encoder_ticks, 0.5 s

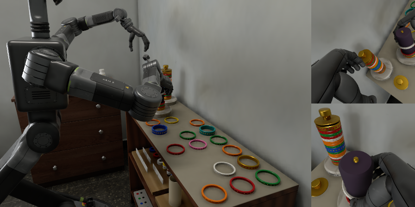R joints 70 18 -70 94 -134 57 -102, 529 107 135, -8 58 -81, 99 14 1, 64, tips 15 7 125, 21 88 126, 4 85 125, -13 81 122, -28 82 109. L joints 145 65 -124 96 113 -65 -4, 485 331 332, 0 0 -100, -86 51 0, 67, tips 15 -6 124, 21 -88 125, 4 -88 125, -13 -88 121, -27 -90 108. Torso joints 269. Base. Camera 119 -982 475, 32 89 -34, 94 -34 -1
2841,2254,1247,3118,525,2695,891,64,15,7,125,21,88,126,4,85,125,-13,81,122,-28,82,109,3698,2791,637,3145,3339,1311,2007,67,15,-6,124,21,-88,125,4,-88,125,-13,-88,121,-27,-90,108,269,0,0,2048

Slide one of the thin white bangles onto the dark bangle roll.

2791,2251,1221,3090,477,2638,891,48,15,27,123,20,76,125,4,79,124,-13,81,122,-28,82,109,3698,2791,637,3145,3339,1311,2007,67,15,-6,124,22,-88,125,4,-88,125,-13,-88,121,-27,-90,108,269,0,0,2048
